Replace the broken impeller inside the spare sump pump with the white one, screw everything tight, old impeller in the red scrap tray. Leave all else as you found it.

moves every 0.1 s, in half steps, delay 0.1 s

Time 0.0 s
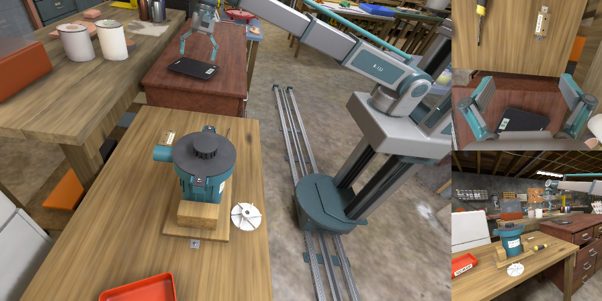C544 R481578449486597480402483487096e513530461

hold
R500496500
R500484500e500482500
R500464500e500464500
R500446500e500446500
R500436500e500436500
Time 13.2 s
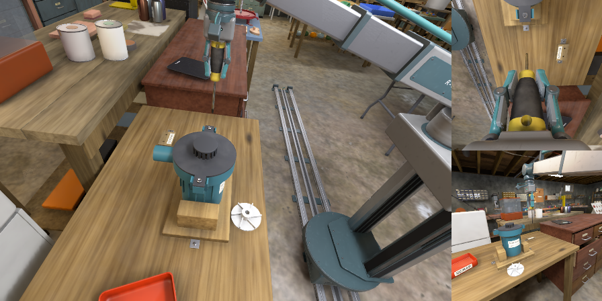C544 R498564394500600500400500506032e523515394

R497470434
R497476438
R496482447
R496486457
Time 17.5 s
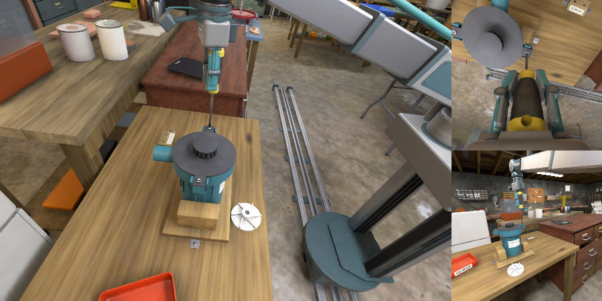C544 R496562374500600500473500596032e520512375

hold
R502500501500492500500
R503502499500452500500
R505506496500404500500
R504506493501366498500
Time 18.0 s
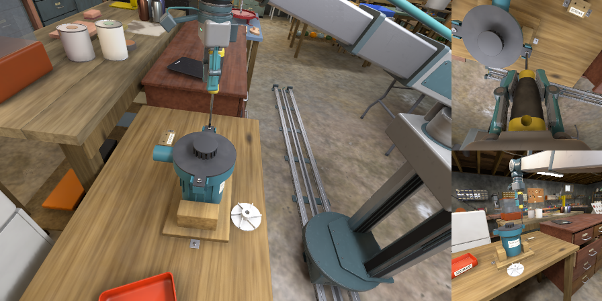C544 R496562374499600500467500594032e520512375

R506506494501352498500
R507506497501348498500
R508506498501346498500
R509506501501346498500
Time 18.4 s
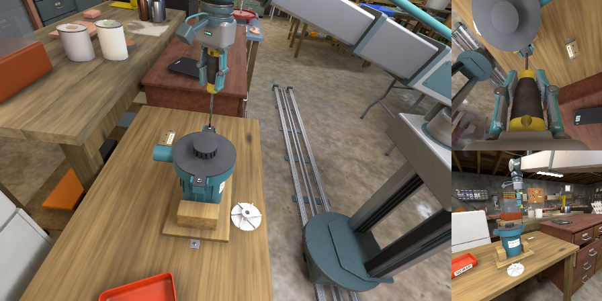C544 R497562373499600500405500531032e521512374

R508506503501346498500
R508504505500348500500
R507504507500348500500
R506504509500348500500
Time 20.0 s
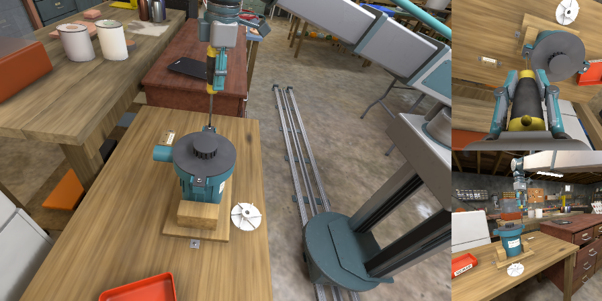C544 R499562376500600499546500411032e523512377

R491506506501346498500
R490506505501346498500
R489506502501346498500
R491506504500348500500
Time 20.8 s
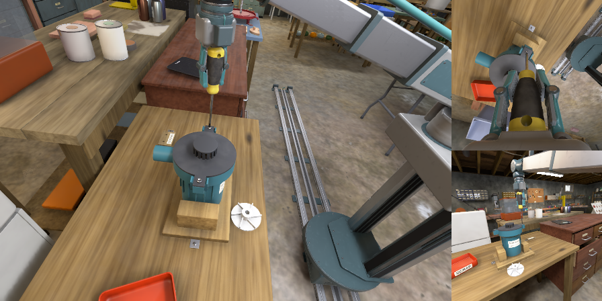C544 R496562376500600500576500564032e520512377

R495506492500356500500
R495506492501396498500
R498506496
hold
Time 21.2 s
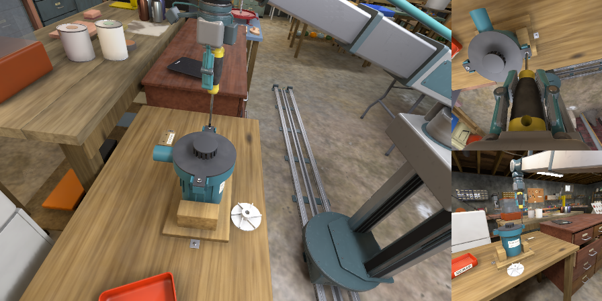C544 R495562375500600500521500598032e519512376

R502506501500496500500
hold
hold
R500498500
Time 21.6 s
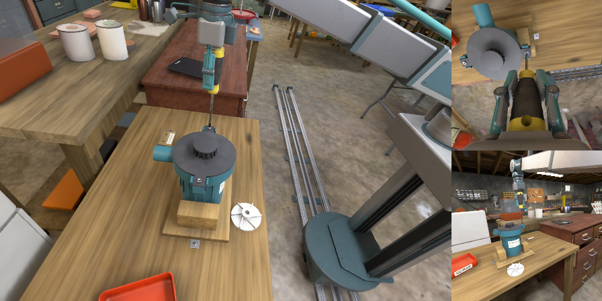C544 R496562375499600500518500598032e520512376

R500492500501508498500
R501490503501548498500
R503492507500594500500
R503496507500628500500
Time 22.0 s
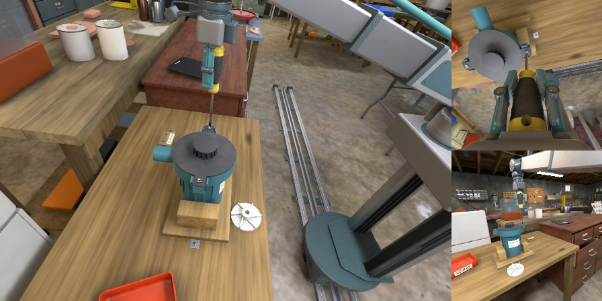C544 R496561376500600500540500592032e520511376

R505498508500642500500
R506498506500646500500
R508498505500646500500
R510500504500646500500
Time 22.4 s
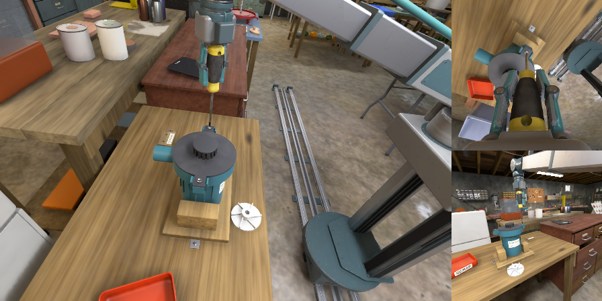C544 R497561377500600500595500532032e521511377

R509500501500646500500
R510500499500646500500
R509500496500646500500
R509500494500646500500
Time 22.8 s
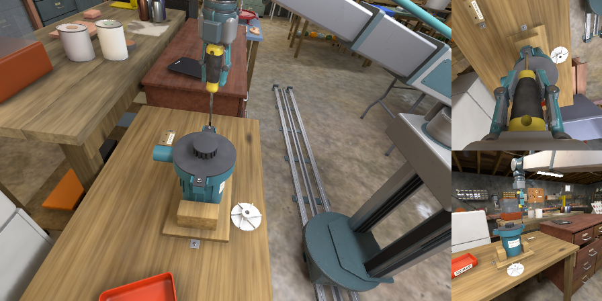C544 R498561377500600500586500449032e522511377

R507500493500646500500
R505498492500646500500
R503498492500646500500
R499498490500646500500
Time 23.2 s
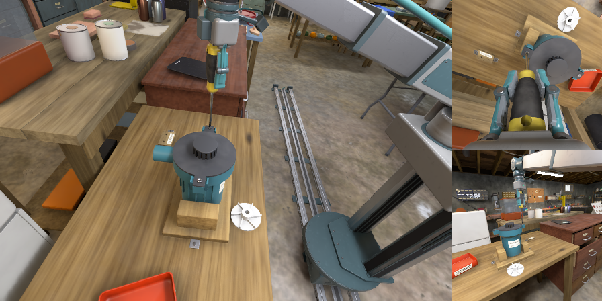C544 R499561376500600500529500404032e523511376

R498500489500646500500
R496500491500646500500
R495500492500646500500
R494500494500646500500
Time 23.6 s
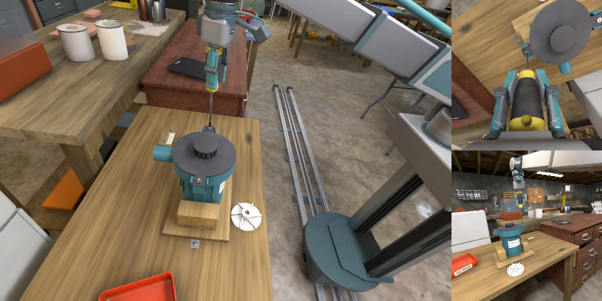C544 R499561374500600500438500422032e523511375

R492500495500646500500
R490500496500646500500
R491500499500640500500
R493506500500600500500
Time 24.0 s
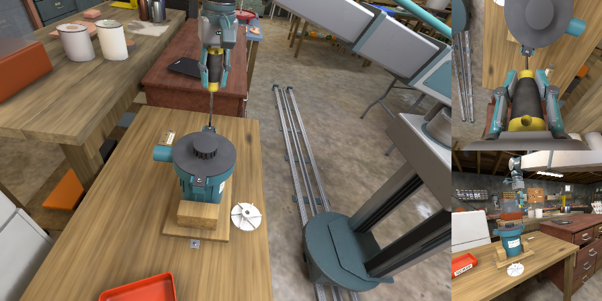C544 R497561373500600500400500495032e521511374

R497512501500546500500
R502512501500470500500
R507508500500410500500
R509506501500372500500
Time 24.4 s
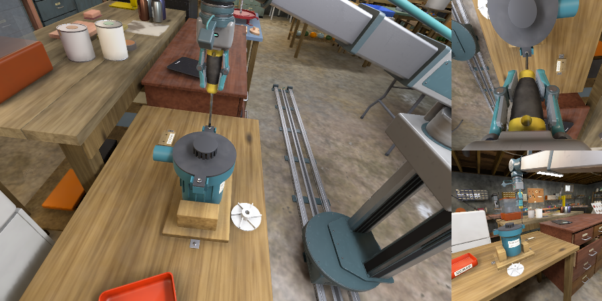C544 R497562373500600500400500497032e521512374

R510506504500358500500
R508506505500352500500
R507506507500352500500
R505506508501352498500
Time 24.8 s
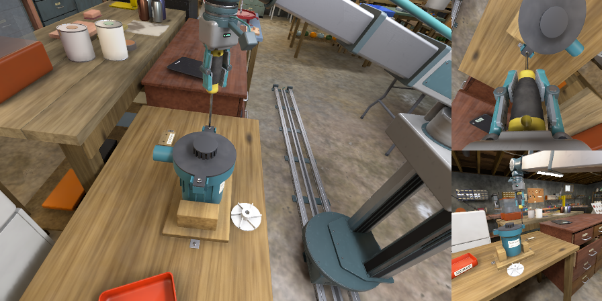C544 R499562374499600500435499424032e523512375

R502506508501352498500
R501506510501350498500
R500506512500350500500
R498506511500352500500
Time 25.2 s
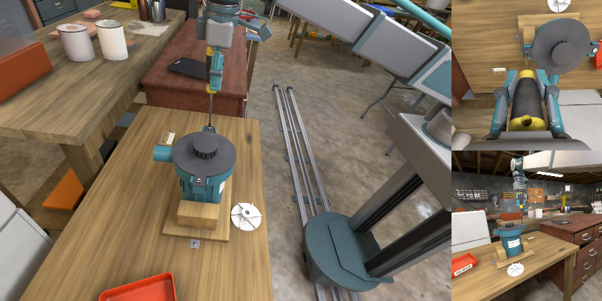C544 R499562375500600500515500401032e523512376

R496506510500352500500
R494506506503352499500
R492506505503352499500
R492506502503352499500
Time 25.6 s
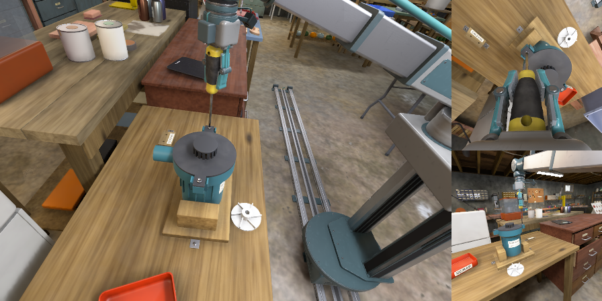C544 R498562376500600500585500447032e522512377

R492506505500352500500
R492506502500350500500
R493506500500350500500
R490506496501350498500
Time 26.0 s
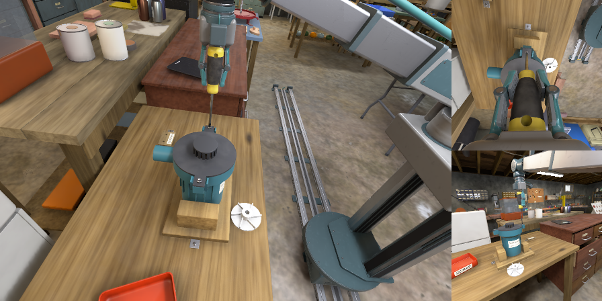C544 R497562377500600500598500519032e521512378

R492506495501352498500
R493506496500352500500
R497506493500360500500
R499506494500398500500
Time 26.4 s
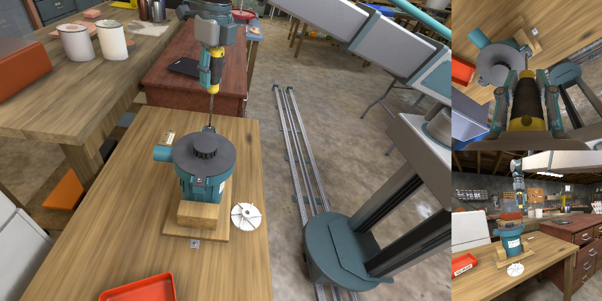C544 R496562376500600500550500586032e520512377

hold
hold
hold
hold
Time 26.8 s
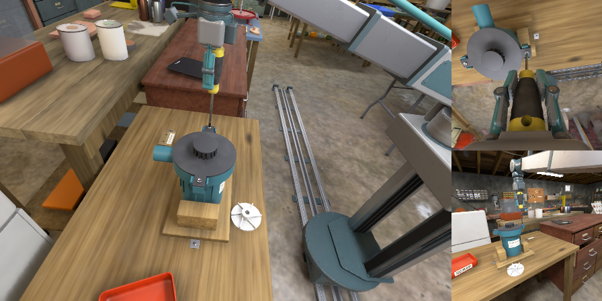C544 R496562375500600500519500598032e520512376

R500498500
R500492500501506498500
R502490504500546500500
R503492507500592500500
R505496508500628500500
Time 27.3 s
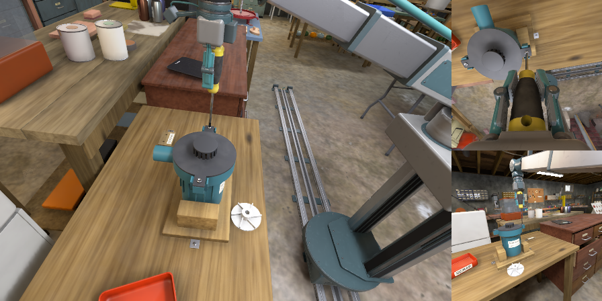C544 R496561375500600500532500595032e520511376

R505498508500640500500
R508500505500644500500
R510498504500646500500
R508500503500646500500
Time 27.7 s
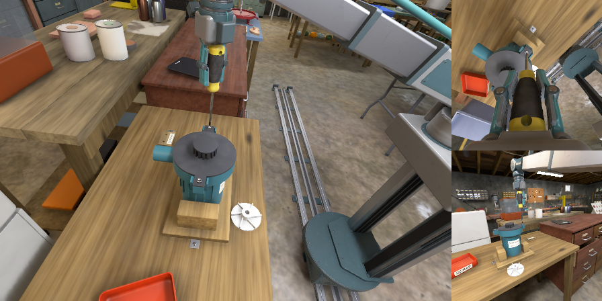C544 R497561377500600500591500542032e521511377

R507500500500646500500
R508500498500646500500
R509498496500646500500
R509498494500646500500
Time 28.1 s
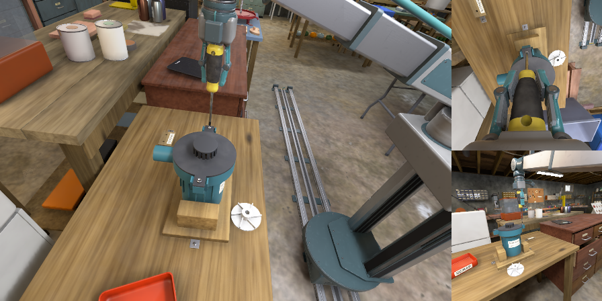C544 R498561377500600500591500459032e522511377

R507500493500646500500
R504500490500646500500
R502500494498646499500
R500500493498646499500
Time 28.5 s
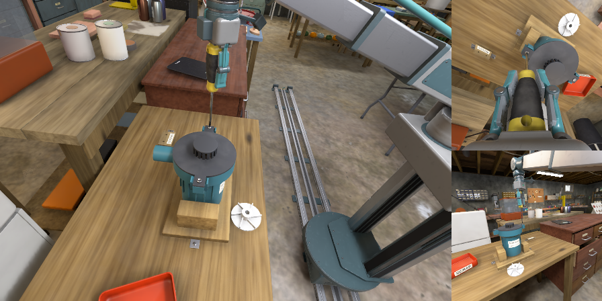C544 R499561375500600500529500404032e523511376

R499500490500648500500
R496498491500648500500
R495498492500646500500
R493498493500646500500
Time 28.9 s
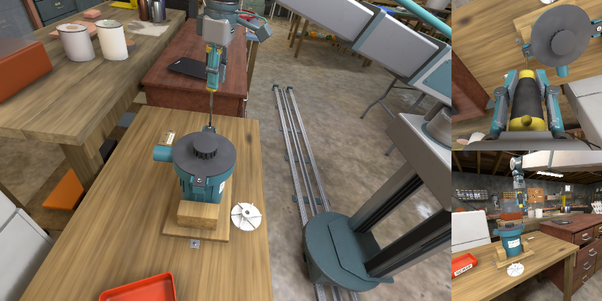C544 R499561374500600500446500416032e523511375

R493500496500646500500
R492500497500646500500
R491502499500638500500
R493506500500598500500
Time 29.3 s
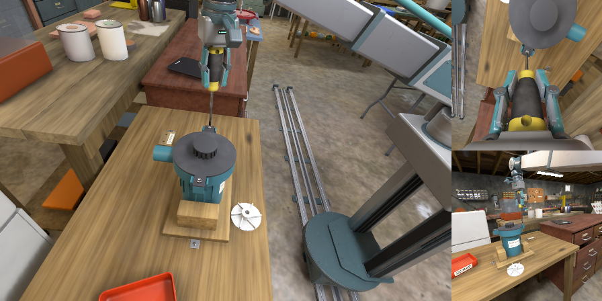C544 R498561373500600500401500485032e521511374

R497512501500546500500
R503512499500472500500
R506508502500412500500
R508506503500372500500
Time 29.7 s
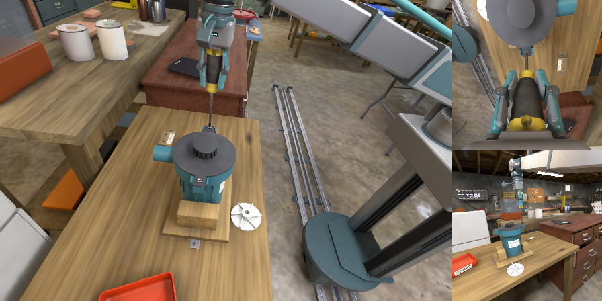C544 R497562373500600500400500505032e521512374

R510506504500356500500
R508506505500352500500
R507506504503352499500
R506506506503352499500
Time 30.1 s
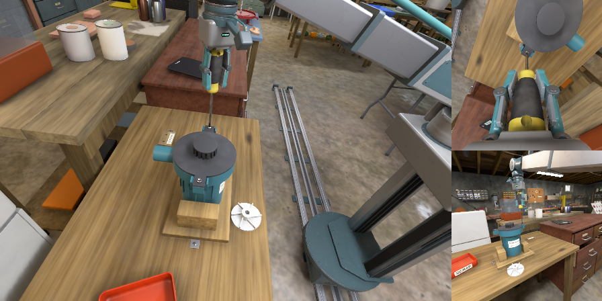C544 R499562374499600499427499431032e523512375

R502506508501352498500
R501506510501352498500
R499506509501352498500
R496506510501350498500
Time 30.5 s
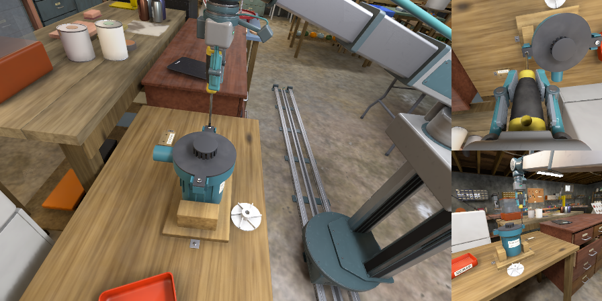C544 R499562375500600500504500400032e523512376

R495506508501350498500
R496506510500350500500
R493506507500352500500
R492506505500352500500
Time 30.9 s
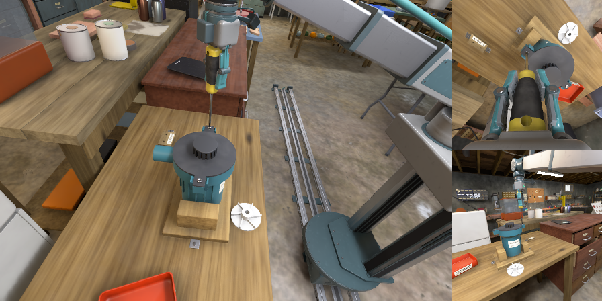C544 R498562376500600500579500438032e523512377

R489506502501352498500
R488506500501352498500
R491506499500352500500
R492506497500352500500
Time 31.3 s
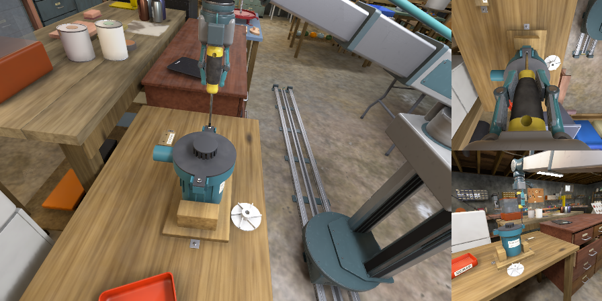C544 R497562377500600500600500508032e521512377

R493506496500352500500
R494506494500352500500
R495506492500358500500
R499506494500398500500
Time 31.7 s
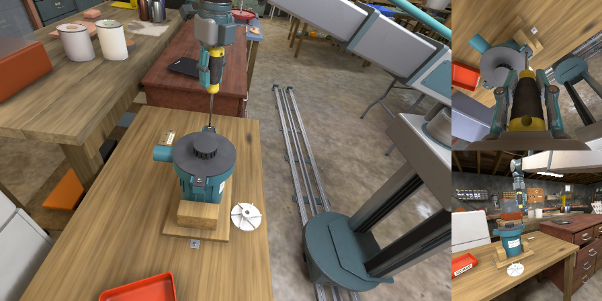C544 R496562376500600500551500586032e519512376

R499506497500444500500
hold
hold
hold
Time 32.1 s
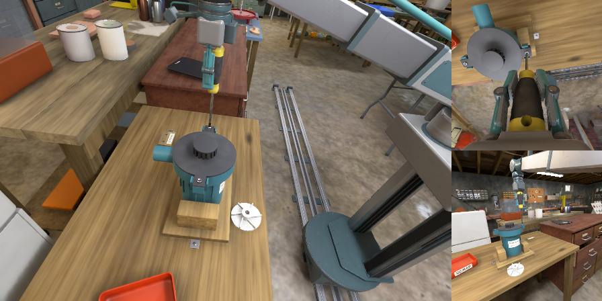C544 R496562375500600500519500598032e520512376

hold
R500498500
R502492501500506500500
R502490504500546500500
R503492507500592500500
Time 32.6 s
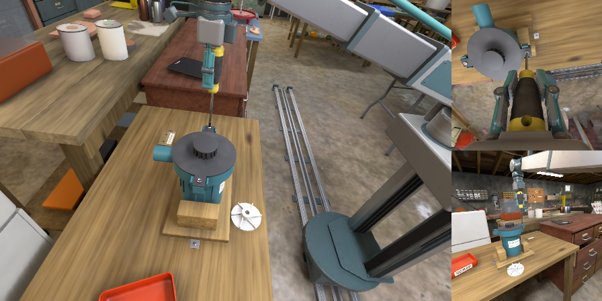C544 R496561375500600500521500598032e520511376

R505496508500628500500
R506498506500642500500
R508498505500646500500
R510498504500646500500
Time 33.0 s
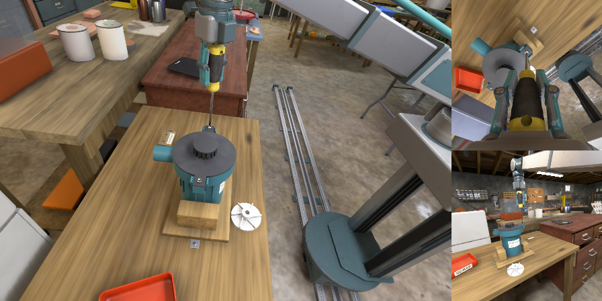C544 R497560376500600500586500551032e521511377

R508500503500646500500
R506500499501646498500
R507500497501646498500
R509500496500646500500
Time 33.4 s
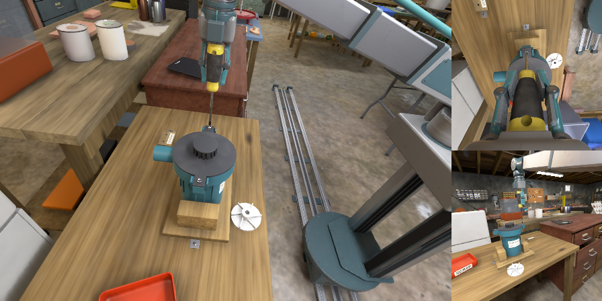C544 R498560377500600500595500469032e522511377

R508500495500646500500
R506498494500646500500
R504498490500646500500
R503500492500646500500
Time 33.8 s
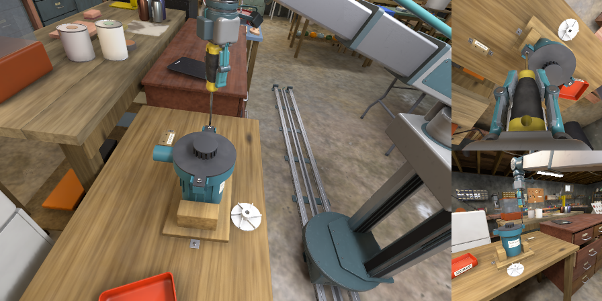C544 R499560376500600500539500408032e523511376

R501500491500646500500
R498500492500646500500
R496500491500646500500
R495500492500646500500
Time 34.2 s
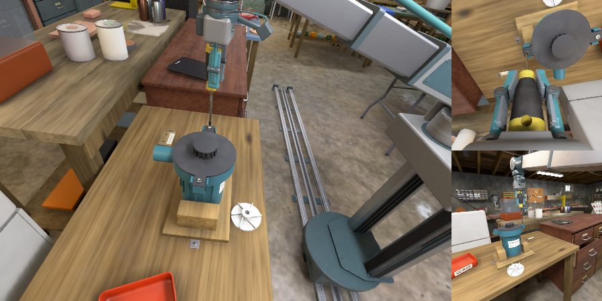C544 R499560374500600500456500410032e522511375

R494498494500646500500
R493498496500646500500
R492500497500646500500
R491502499500640500500
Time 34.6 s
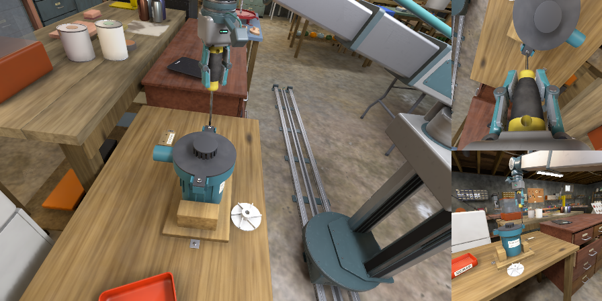C544 R498560373501600500403500475032e521511374

R494508498502600501500
R498512499502546501500
R503512499500470500500
R506506502500410500500
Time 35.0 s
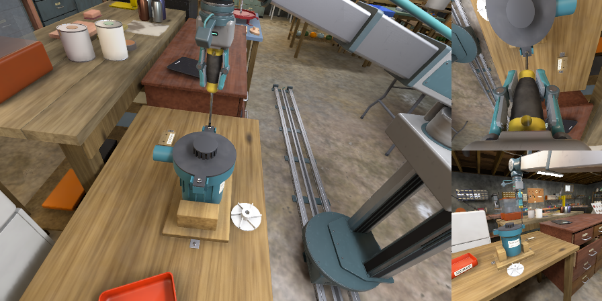C544 R497562373500600500401500512032e521512374

R508506503500372500500
R510506504500358500500
R508506505500354500500
R506506506501352498500
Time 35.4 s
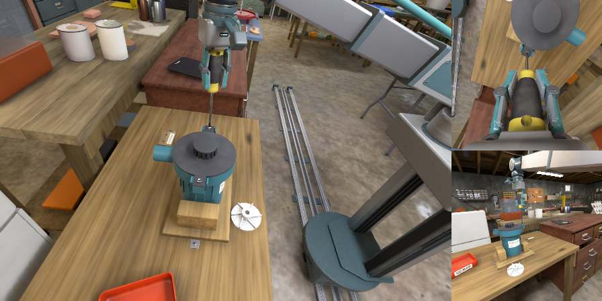C544 R499561373499600500420499440032e523512375

R505506508501350498500
R502506508501350498500
R501506510501352498500
R499504509501352498500
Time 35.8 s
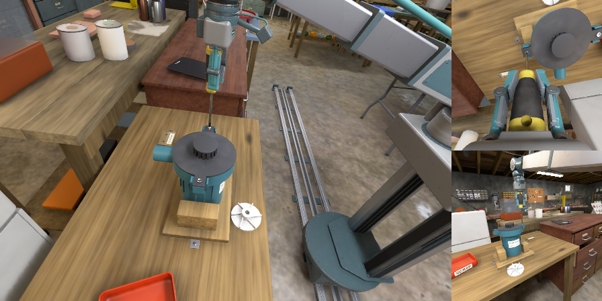C544 R499561375500600500483500401032e523512375

R496506510501352498500
R496506510500350500500
R495506508500350500500
R493506507500352500500
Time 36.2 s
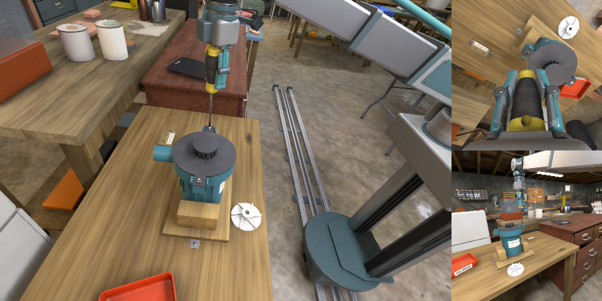C544 R499561376500600499571500430032e523512377

R492504502503352499500
R492504502503352499500
R491506504500352500500
R493506500500352500500
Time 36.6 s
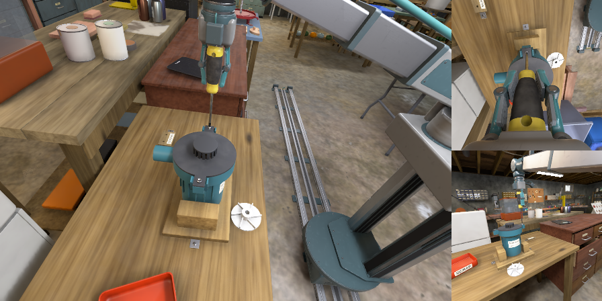C544 R497561376500600500600500508032e521512377

R492506497500352500500
R494506494502350501500
R493506493501350498500
R494506494501358498500
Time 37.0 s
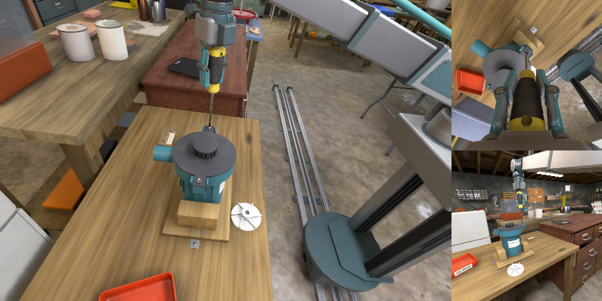C544 R496561376499600500559500581032e520512377

R496506495501400498500
R499506497500446500500
R500506500500480500500
hold
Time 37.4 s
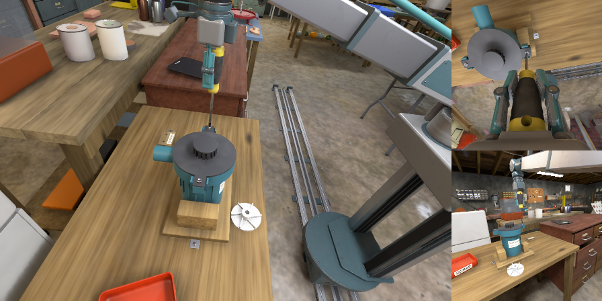C544 R496561375500600500520500598032e520512376

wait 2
R500498500
R501492503500506500500
R502490504500546500500
R503492507500592500500
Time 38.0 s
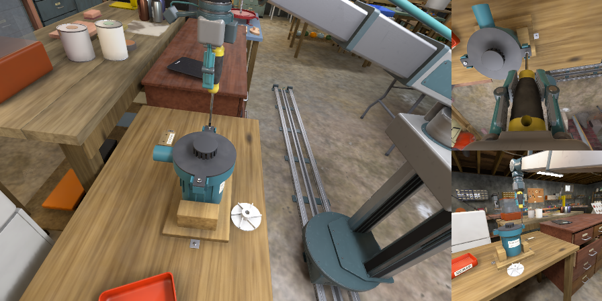C544 R496561375500600500520500598032e520511376

R505496508500628500500
R506498506500642500500
R507498504500646500500
R510498504500646500500
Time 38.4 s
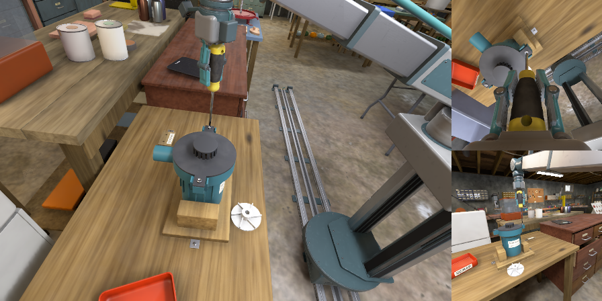C544 R496560376500600500573500568032e520511377

R508500503500646500500
R509500501500646500500
R508500498500646500500
R508500495500646500500
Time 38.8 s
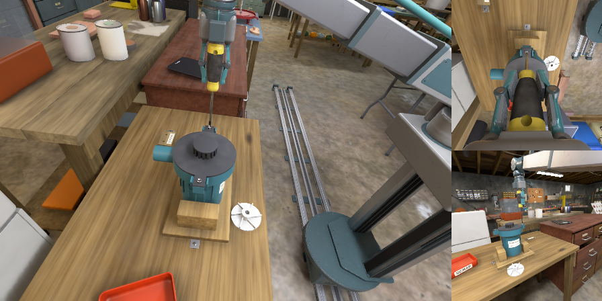C544 R498560377500600500598500479032e522511377

R507500497498646499500
R506500494498646499500
R505498492500646500500
R504498490500646500500
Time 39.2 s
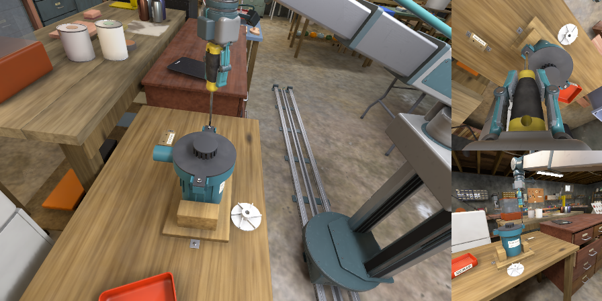C544 R499560376500600500557500418032e523511377

R501498491500646500500
R498500492500646500500
R496500491500646500500
R495500490500646500500
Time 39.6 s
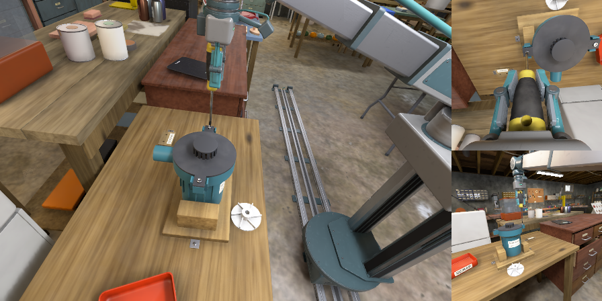C544 R499560374500600500465500406032e523511375

R493500493500646500500
R492500495500646500500
R492500497500646500500
R491500499500638500500
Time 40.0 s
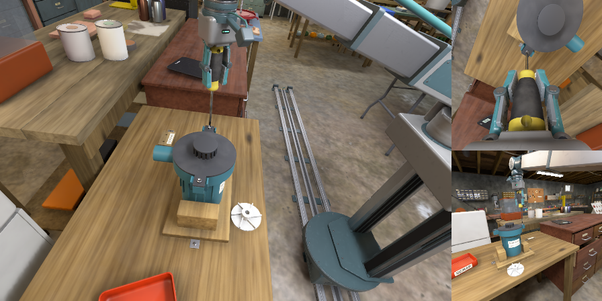C544 R498560373500600500406500465032e522511374

R494506501500600500500
R497512501500546500500
R503512499500472500500
R507508500500410500500
